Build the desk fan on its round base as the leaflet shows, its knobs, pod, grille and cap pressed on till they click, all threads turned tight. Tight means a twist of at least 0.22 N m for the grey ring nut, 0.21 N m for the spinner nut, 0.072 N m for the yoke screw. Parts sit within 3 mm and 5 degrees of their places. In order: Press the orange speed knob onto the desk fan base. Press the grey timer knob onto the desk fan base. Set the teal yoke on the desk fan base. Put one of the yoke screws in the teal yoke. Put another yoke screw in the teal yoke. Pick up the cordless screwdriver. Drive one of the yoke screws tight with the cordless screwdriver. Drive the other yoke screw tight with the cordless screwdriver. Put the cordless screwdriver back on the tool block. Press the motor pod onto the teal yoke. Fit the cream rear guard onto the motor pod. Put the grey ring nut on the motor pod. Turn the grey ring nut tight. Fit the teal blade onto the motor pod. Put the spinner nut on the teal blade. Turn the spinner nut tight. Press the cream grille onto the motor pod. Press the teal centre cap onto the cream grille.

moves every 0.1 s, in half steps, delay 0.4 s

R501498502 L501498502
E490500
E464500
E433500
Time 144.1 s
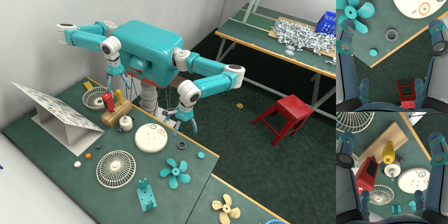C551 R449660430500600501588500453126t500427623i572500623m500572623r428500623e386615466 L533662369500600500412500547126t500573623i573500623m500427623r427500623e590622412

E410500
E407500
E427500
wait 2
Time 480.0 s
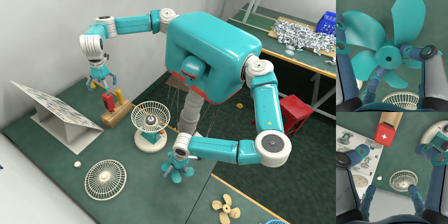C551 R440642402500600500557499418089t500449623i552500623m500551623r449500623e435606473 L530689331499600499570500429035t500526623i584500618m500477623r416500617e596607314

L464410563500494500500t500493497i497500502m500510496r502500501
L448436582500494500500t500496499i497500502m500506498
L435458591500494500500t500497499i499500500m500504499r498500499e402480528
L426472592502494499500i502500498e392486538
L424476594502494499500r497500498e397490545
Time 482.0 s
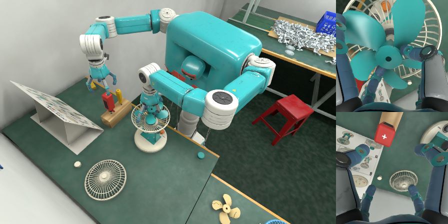C551 R440642402500600500557499418089t500449623i552500623m500551623r449500623e435606473 L495656381502600502580499441035t500525623i583500618m500477623r416500618e550595335

hold
hold
L501510502
L502522503e498508501
L504528502
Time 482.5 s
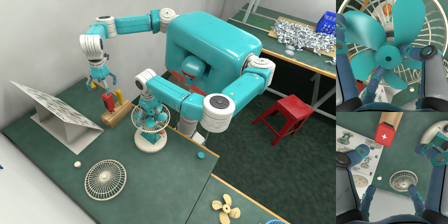C551 R440642402500600500557499418089t500449623i552500623m500551623r449500623e435606473 L494659380505600505580499440035t500525623i583500618m500477623r416500618e550597335

L504524502
L504516502i501500500m500506498
Lt500495498i500500501m500507497
L502506503t500494498i498500501m500508497
Lt500493497i497500502m500510496
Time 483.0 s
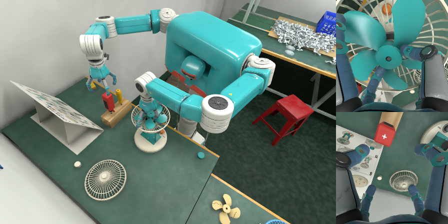C551 R440642402500600500557499418089t500449623i552500623m500551623r449500623e435606473 L494664380504600505580499441035t500525623i583500618m500477623r414500616e549599335

Lt500494498i499500501m500508497r504500503
L504498502t500498499i502500499m500503499r502500501
L501496502t500501500m500499500r501500501
Lt500503500i501500499m500498500r501500501
Lt500504500i500500499m500497500
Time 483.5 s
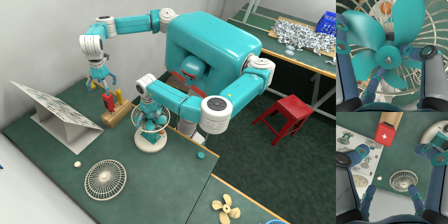C551 R440642402500600500557499418089t500449623i552500623m500551623r449500623e435606473 L494665380504600504581499441034t500525623i582500619m500478623r409500613e549600336

Lt500504500i500500499m500496500r501500501
L503494500t500504500i508500495m500493500r501500500
L500478500i515500490r497500498
L500458497i513500491r496500497
L507438490500502503500r497500498
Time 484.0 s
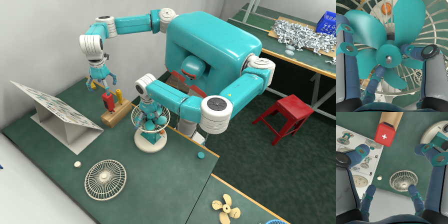C551 R440642402500600500557499418089t500449623i552500623m500551623r449500623e435606473 L494665380505600505580499440040t500529623i580500621m500475623r408500612e549600336

L521430478498504504500r497500497
L548452451497504507500i503500497r498500498
L572478426497506507500i503500497r497500497e588482437
L578478410498508504500i504500497r498500498e602476439
L570462406497508502500
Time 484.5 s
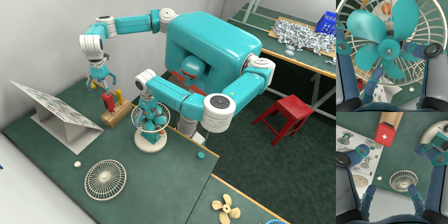C551 R440642402500600500557499418089t500449623i552500623m500551623r449500623e435606473 L495655378504600505580500440050t500532623i590500614m500469623r406500610e553593333

L565458412497506500500r498500498
L561462417496506498500i503500497r498500498
L552474431i503500497r498500498
L538482450499504498500i503500497r496500496
L520490476
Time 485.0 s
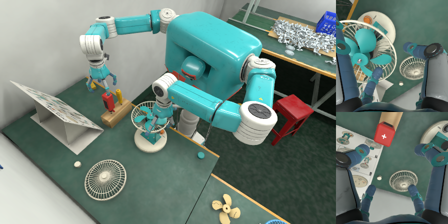C551 R440642402500600500557499418089t500449623i552500623m500551623r449500623e435606473 L513646357499600502576502435050t500532623i592500612m500469623r408500612e578587319

Li503500497
L501498502i503500497
hold
Li502500498r497500497
Lt500506502i499500500m500494502r499500500
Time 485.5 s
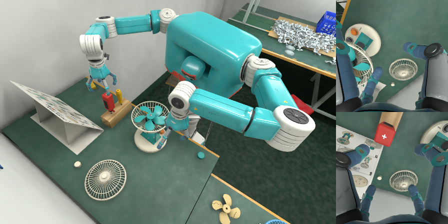C551 R440642402500600500557499418089t500449623i552500623m500551623r449500623e435606473 L523642343500600501573500432050t500532623i593500612m500469623r408500612e590586316

Lt500519504i493500505m500481504r507500505
Lt500530503i486500508m500467502r514500509
Lt500533499i485500508m500465499r518500510
Li490500505
Lt500513497i496500501m500487497
Lt500505498i501500498
